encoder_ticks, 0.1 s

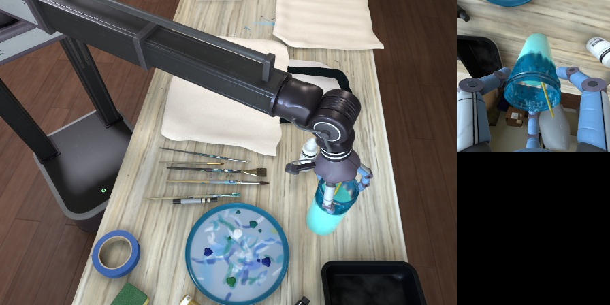R joints -22 264 264 4 -76 -94, 1001 394 180, 21 15 -97, -43 90 4, 81, tips 0 -49 146, 44 24 146, -41 22 147. Torso joints 689. Camera 1132 -1 862, -45 32 -83, 62 79 -2
1801,264,264,2089,1188,979,81,0,-49,146,44,24,146,-41,22,147,689

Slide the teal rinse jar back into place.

1801,264,264,2088,1189,979,68,0,-50,146,44,25,146,-42,22,147,687
